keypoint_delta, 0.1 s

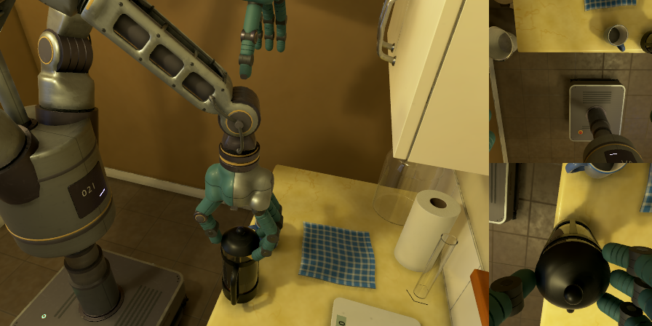R -7 644 568, 0 100 -1, 99 0 -14, 93, tips 0 -58 232, 37 51 234, 0 63 234, -37 49 235. L 43 309 943, 0 100 0, -31 0 -95, 202, tips 0 120 232, 37 -117 234, 0 -117 234, -37 -117 234. Camera 855, 1 59 81, 100 -1 0

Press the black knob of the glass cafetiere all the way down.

R500497500516501498486500503t500513498i500492499m500496500r500493499 L500500500500500500500500500
